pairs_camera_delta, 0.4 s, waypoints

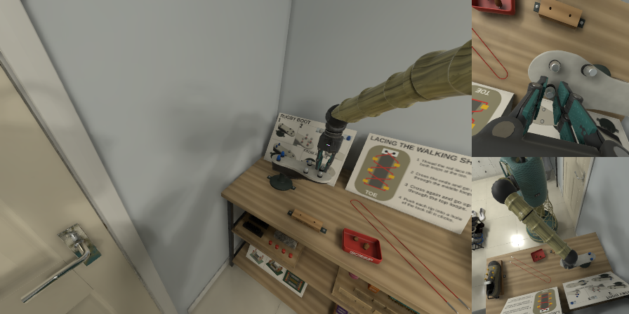R 388 36 822, 2 83 56, -80 -33 50, 22. Camera 672, 0 -83 -56

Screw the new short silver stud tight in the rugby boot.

position x=+1 y=+1 z=+1 rotation rx=-1.0 ry=-45.4 rz=-30.9
